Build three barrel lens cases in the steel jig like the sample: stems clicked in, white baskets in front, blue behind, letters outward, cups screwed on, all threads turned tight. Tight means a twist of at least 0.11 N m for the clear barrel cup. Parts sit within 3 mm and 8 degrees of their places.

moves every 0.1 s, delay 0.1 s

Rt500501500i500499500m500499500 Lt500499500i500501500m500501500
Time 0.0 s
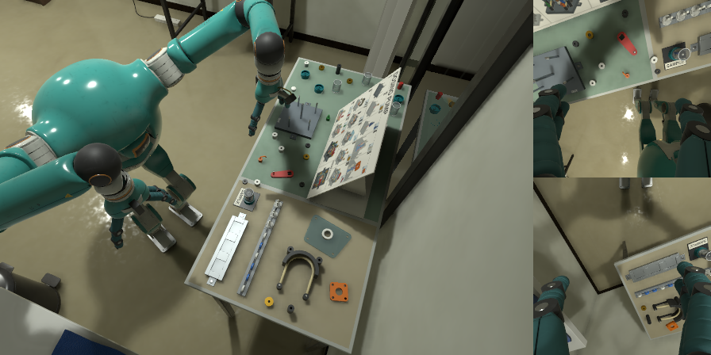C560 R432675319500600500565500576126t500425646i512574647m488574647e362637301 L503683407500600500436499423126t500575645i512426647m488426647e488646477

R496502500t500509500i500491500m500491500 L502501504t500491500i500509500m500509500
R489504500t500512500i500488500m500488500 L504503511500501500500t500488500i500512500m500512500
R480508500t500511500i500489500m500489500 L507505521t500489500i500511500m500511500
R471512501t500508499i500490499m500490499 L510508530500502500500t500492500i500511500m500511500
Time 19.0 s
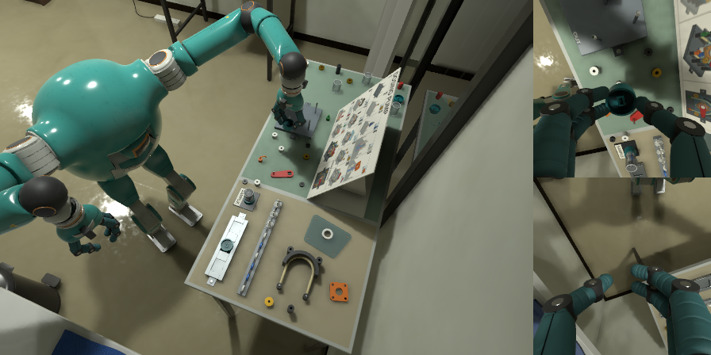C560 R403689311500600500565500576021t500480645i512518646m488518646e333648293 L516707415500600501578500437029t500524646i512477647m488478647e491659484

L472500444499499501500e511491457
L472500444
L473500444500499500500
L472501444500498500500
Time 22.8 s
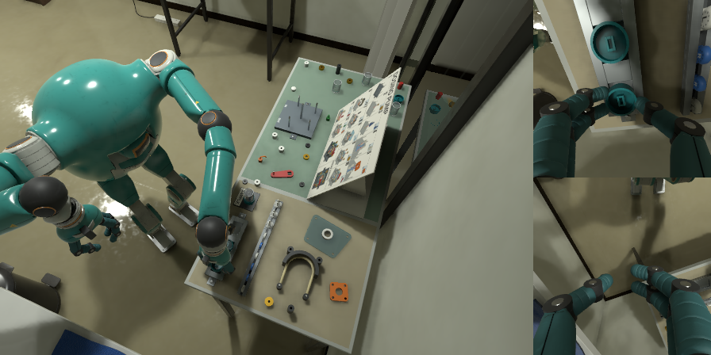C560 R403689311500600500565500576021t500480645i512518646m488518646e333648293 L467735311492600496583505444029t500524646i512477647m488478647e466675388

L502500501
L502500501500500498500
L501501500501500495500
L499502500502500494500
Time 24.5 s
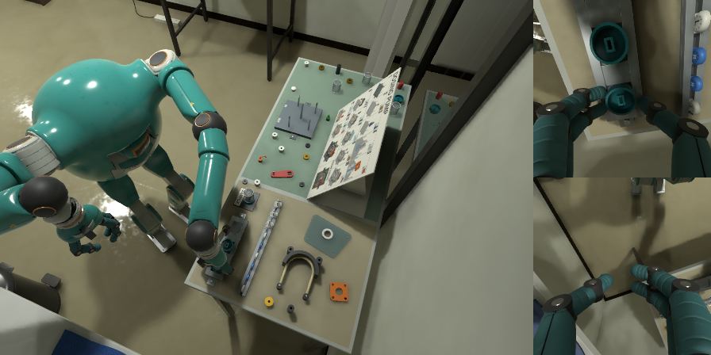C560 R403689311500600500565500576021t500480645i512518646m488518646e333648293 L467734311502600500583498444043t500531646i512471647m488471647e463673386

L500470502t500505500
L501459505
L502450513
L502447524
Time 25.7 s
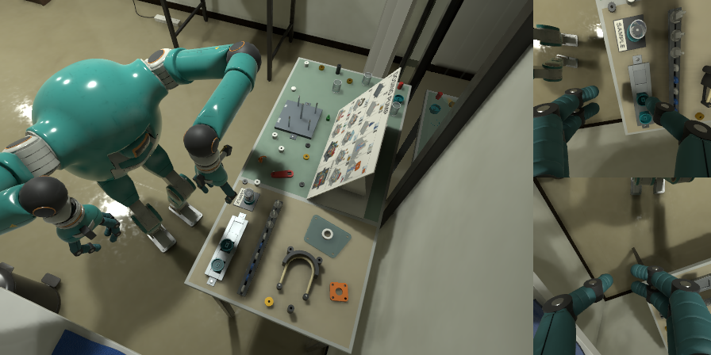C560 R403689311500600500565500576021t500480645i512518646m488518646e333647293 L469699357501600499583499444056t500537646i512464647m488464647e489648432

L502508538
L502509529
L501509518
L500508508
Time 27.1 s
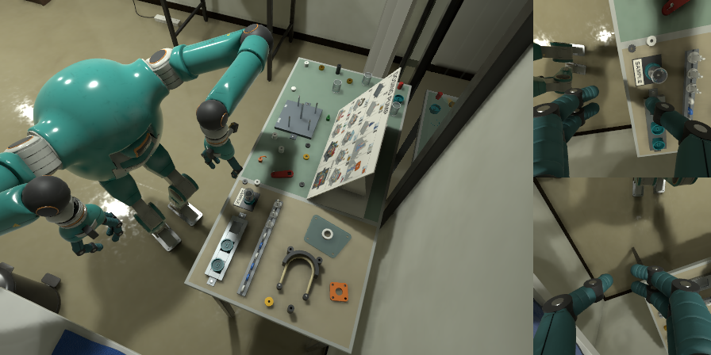C560 R407689312500600500565500576021t500480645i512518646m488518646e338647294 L472704375500600500583500444056t500537646i512464647m488464647e497650446

B517523505
B519527506
B521530507
B523533507
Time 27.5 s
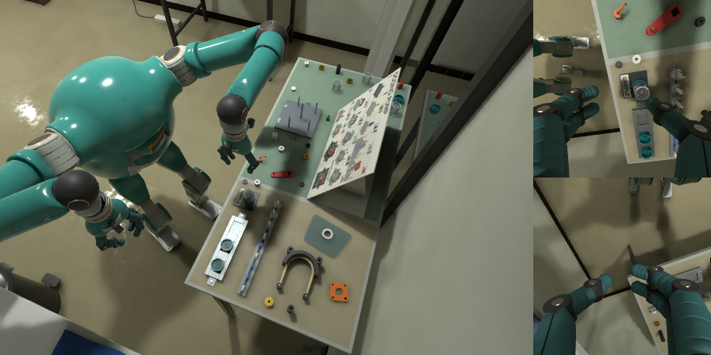C560 R421689316500600500563500577021t500480645i512518646m488518646e354647297 L486704380500600500584500446056t500537646i512464647m488464647e511650452

B525535507
B526536508
B526536508
B526537508
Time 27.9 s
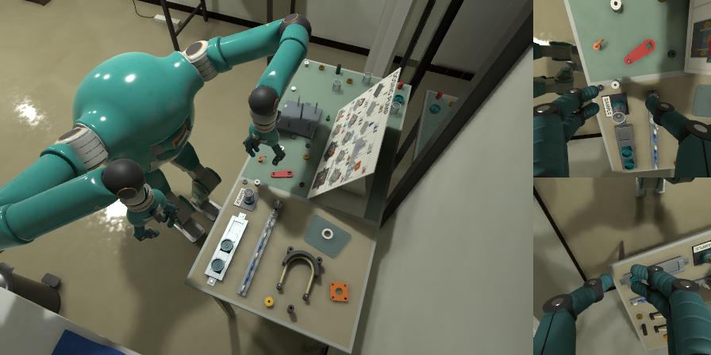C560 R443689323500600500561500579021t500480645i512518646m488518646e376647302 L506704387500600500585500448056t500537646i512464647m488464647e529650461

B525536508
B524534508
B522532507
B521529506
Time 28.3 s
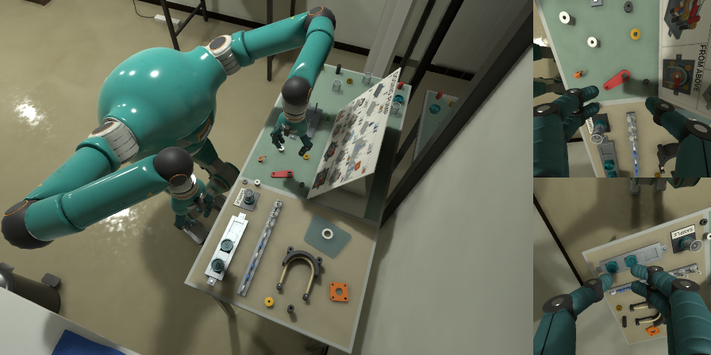C560 R464689329500600500560500580021t500480645i512518646m488518646e397647307 L525705396500600500587500450056t500537646i512464647m488464647e546650469

B519526506
B516522505
B512517504
B509513503
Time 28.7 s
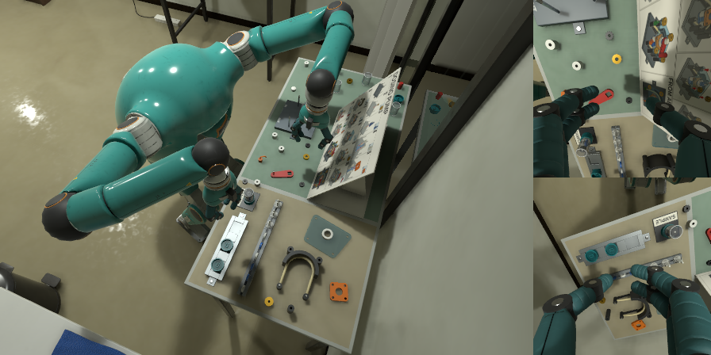C560 R478689334500600500558500581021t500480645i512518646m488518646e410647311 L539705402500600500587500451056t500537646i512464647m488464647e557650475

B506508502
hold
hold
hold
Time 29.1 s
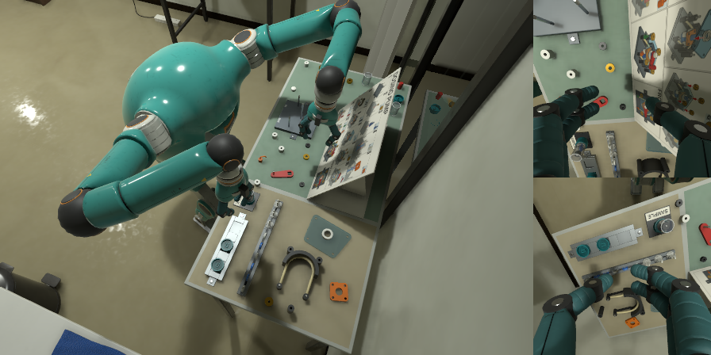C560 R482689336500600500558500582021t500480645i512518646m488518646e413647311 L542705403500600500588500452056t500537646i512464647m488464647e559650476

hold
hold
L503494504
L505489510500499500500
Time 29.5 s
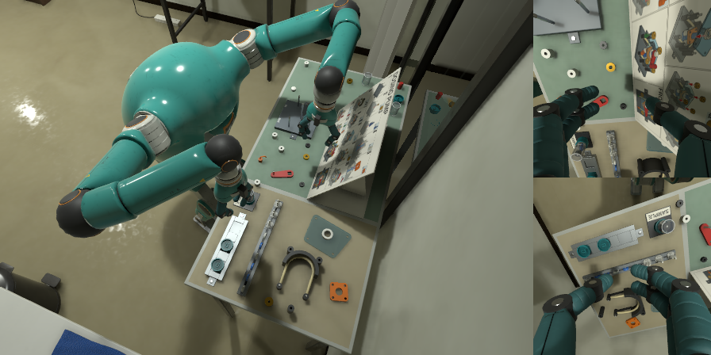C560 R482689336500600500558500582021t500480645i512518646m488518646e413647311 L542704404500600500588500452056t500537646i512464647m488464647e559650477

L510488521500497500500
L515490532500496500500
L520493542500495500500
L524497549500494500500
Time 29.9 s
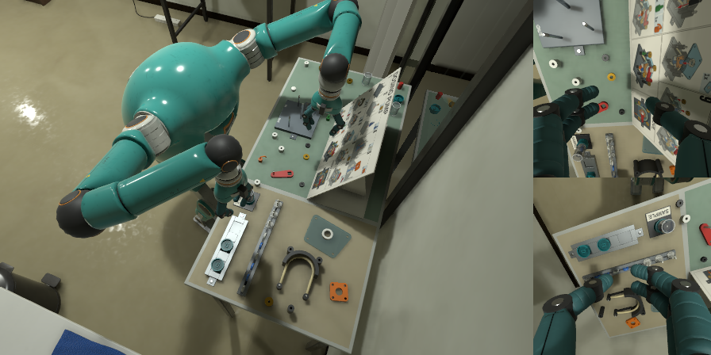C560 R482689336500600500558500582021t500480645i512518646m488518646e413647311 L547699415500600499590500456056t500537646i512464647m488464647e558651491

L526499552501492500500
L527500553501491500500e486508552
L527500553500490500500
L526500554501489500500
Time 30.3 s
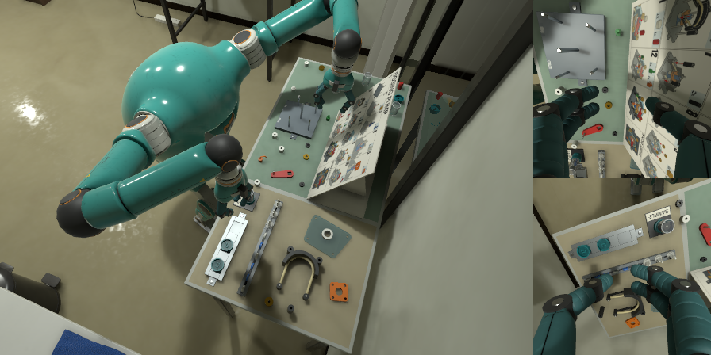C560 R482689336500600500558500582021t500480645i512518646m488518646e413648311 L558699438500600499594500467056t500537646i512464647m488464647e552655515

L527500553501489500500
L530499551501489500500
L534499548501488499500
L538500544500488499500
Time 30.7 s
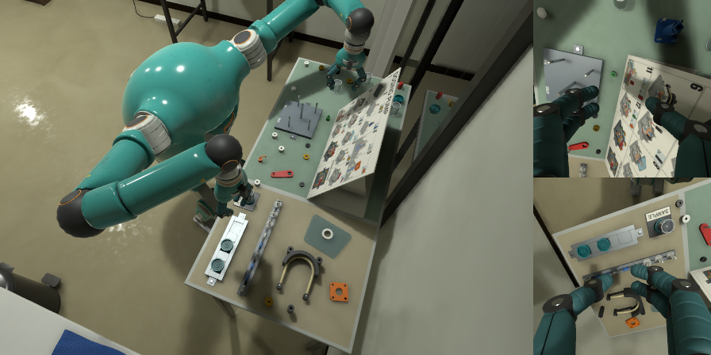C560 R482689336500600500558500582021t500480645i512518646m488518646e413647311 L570699461500600500599500484056t500537646i512464647m488464647e543660530

L544500538501488500500
L550500531501488500500
L554500522501488499500
L557500514501488499500
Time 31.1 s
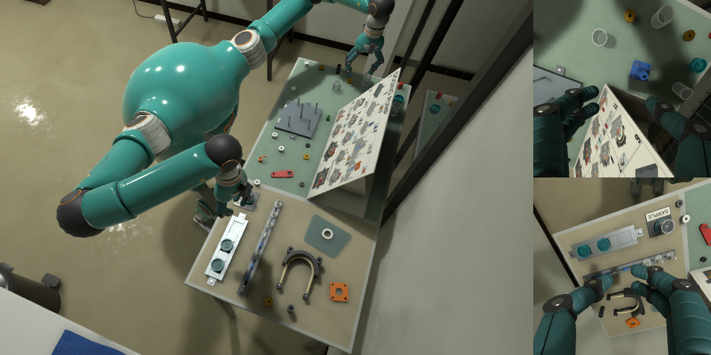C560 R482689336500600500558500582021t500480645i512518646m488518646e413647311 L590699478499600500600501503056t500537646i512464647m488464647e544661531

L559500505500489499500e522493468
L560502499500489499500
L557507497501490499500
L551516496501491499500
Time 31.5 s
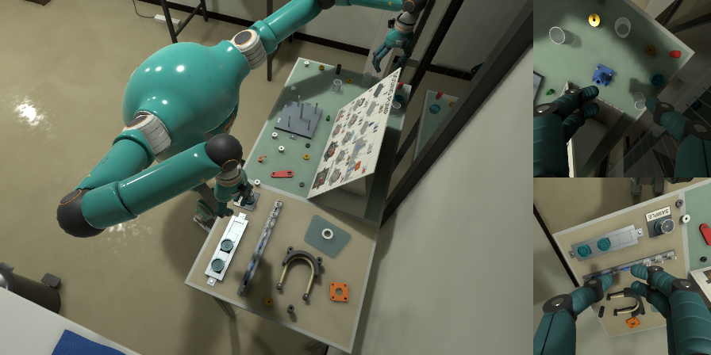C560 R482689336500600500558500582021t500480645i512518646m488518646e413647311 L615699481499600499598501520056t500537646i512464647m488464647e554659514

L542527496501492498500
L531540496500493498500
L520545497500494499500
L511543498500495499500
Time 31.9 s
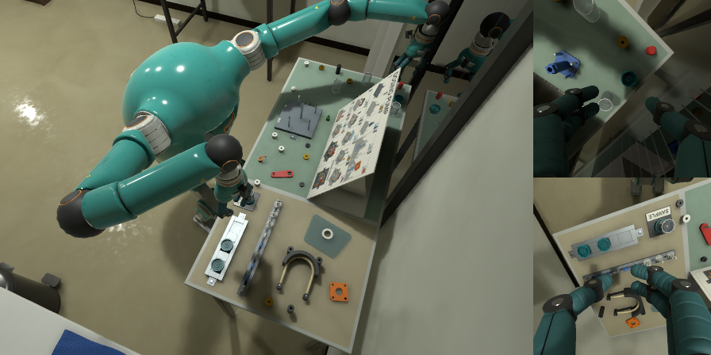C560 R482689336500600500558500582021t500480645i512518646m488518646e413647311 L631713481499600500595501531056t500537646i512464647m488464647e561666501

L505536498500497499500
L502528499500498499500
L501520499
L501514499500499500500
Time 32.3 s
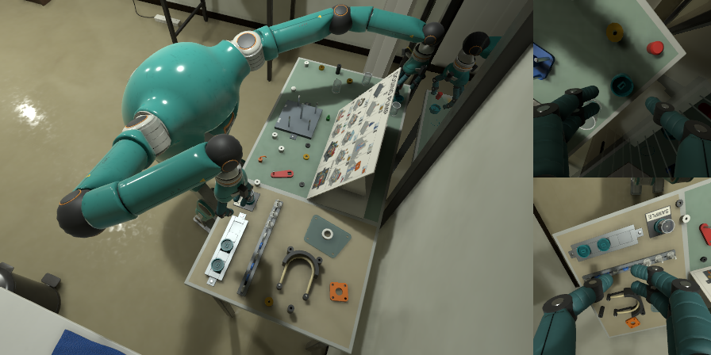C560 R482689336500600500558500582021t500480645i512518646m488518646e413647311 L634728480500600500593500536056t500537646i512464647m488464647e562671502

L500507499
L500502500
hold
L500500500
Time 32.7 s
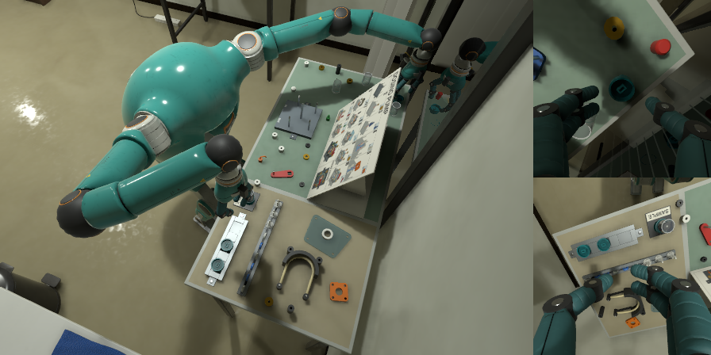C560 R482689336500600500558500582021t500480645i512518646m488518646e413647311 L634730480500600500593500536056t500537646i512464647m488464647e562672502

hold
hold
L500506502t500498500i500502500m500502500
L499511503t500494500i500506500m500505500
L499514503m500505500
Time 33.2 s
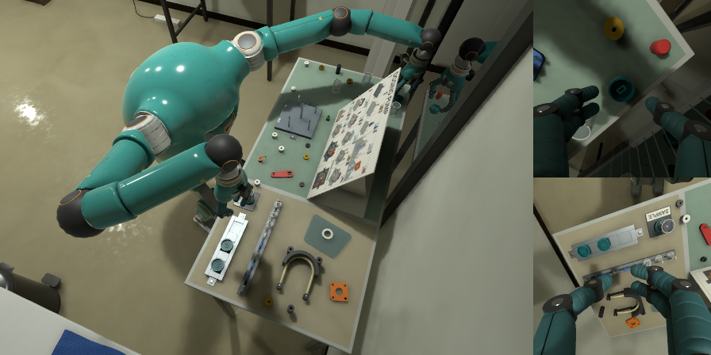C560 R482689336500600500558500582021t500480645i512518646m488518646e413647311 L634732481500600500593500536055t500537646i512465647m488465647e562672503

L500514502t500494500i500506500m500506500
L500511501t500494500i500506500m500506500
L500506499t500494500i500506500m500506500
L500503499t500494500i500506500m500506500
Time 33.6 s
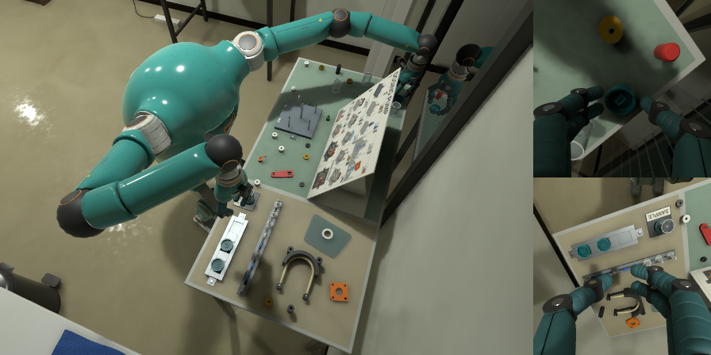C560 R482689336500600500558500582021t500480645i512518646m488518646e413647311 L634737481500600500593500536040t500529646i512472647m488472647e562674503

Lt500494500i500506500m500506500
Lt500494500i500506500m500506500
Lt500498499i500502499m500502499
Lt500493497i500506498m500505498
